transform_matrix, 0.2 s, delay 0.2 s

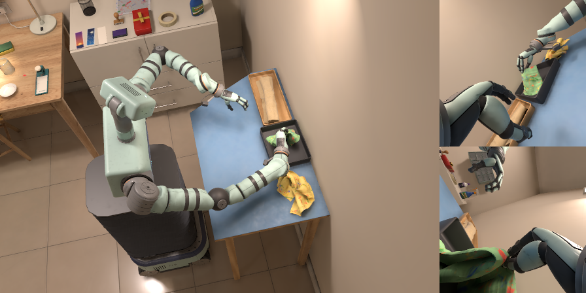R 691 35 108, 50 64 -58, 0 67 75, 0, tips 12 29 106, 17 43 106, 3 41 106. L 517 199 133, 31 -15 -94, -85 40 -34, 58, tips 13 -4 104, 18 -74 105, 3 -74 105. Base. Camera 353 -902 1616, 2 53 -85, 98 -19 -9
right matrix: -0.865 0.003 0.501 0.691 0.375 0.666 0.645 0.035 -0.332 0.746 -0.577 0.108; gripper: 0.000; thumb: 0.012 0.029 0.106; index: 0.017 0.043 0.106; middle: 0.003 0.041 0.106
left matrix: -0.423 -0.851 0.311 0.517 -0.906 0.397 -0.145 0.199 0.000 -0.343 -0.939 0.133; gripper: 0.058; thumb: 0.013 -0.004 0.104; index: 0.018 -0.074 0.105; middle: 0.003 -0.074 0.105
base: 0.000 0.000 0.000

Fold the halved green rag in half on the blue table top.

right matrix: -0.864 0.000 0.503 0.691 0.340 0.738 0.583 0.027 -0.371 0.675 -0.638 0.093; thumb: 0.014 0.044 0.101; index: 0.017 0.034 0.103; middle: 0.004 0.035 0.104
left matrix: -0.423 -0.851 0.311 0.516 -0.906 0.397 -0.145 0.199 0.000 -0.343 -0.939 0.133; thumb: 0.012 -0.004 0.104; index: 0.018 -0.075 0.105; middle: 0.003 -0.075 0.105
